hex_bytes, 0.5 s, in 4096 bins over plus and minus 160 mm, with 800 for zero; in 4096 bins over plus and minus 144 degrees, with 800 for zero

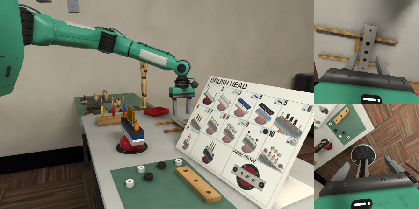R -161 -72 447, 0 100 0, -4 0 -100, 110. L 113 312 1128, 0 100 -1, -94 0 -35, 56. Base. Camera 381, 0 24 97, 100 1 0

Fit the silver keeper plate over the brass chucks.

8008008008008008000007F87F182A8008008007CE800800800
